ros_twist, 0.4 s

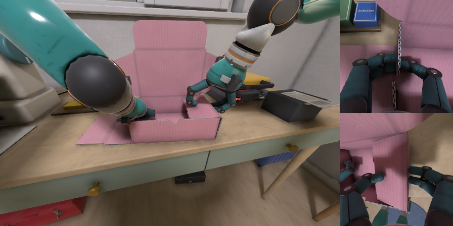R 499 -101 822, 27 29 -92, 9 -96 -27, 47, tips 0 -33 130, 12 31 130, -12 31 131. L 517 108 775, 70 3 -71, 6 -100 2, 0, tips 0 9 128, 12 -6 130, -12 -6 131. Base. Head 0 31. Camera 191 0 990, 85 0 -52, 0 -100 0

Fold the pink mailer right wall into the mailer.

right_twist: {linear: {x: 0.012, y: -0.005, z: -0.015}, angular: {x: -0.16, y: -0.18, z: -0.05}}
right_gripper: {position: 0.039}
right_thumb: {thumb_x: 0.000, thumb_y: 0.010, thumb_z: -0.001}
right_index: {index_x: 0.000, index_y: -0.012, index_z: 0.001}
right_middle: {middle_x: 0.000, middle_y: -0.005, middle_z: -0.001}
left_twist: {linear: {x: -0.001, y: -0.003, z: 0.019}, angular: {x: -0.03, y: 0.10, z: 0.00}}
left_gripper: {position: 0.001}
left_thumb: {thumb_x: 0.000, thumb_y: 0.000, thumb_z: 0.000}
left_index: {index_x: 0.000, index_y: 0.000, index_z: 0.000}
left_middle: {middle_x: 0.000, middle_y: 0.000, middle_z: 0.000}
cmd_vel: {linear: {x: 0.000, y: 0.000}, angular: {z: 0.000}}
head: {pan: 0.00, tilt: 0.00}
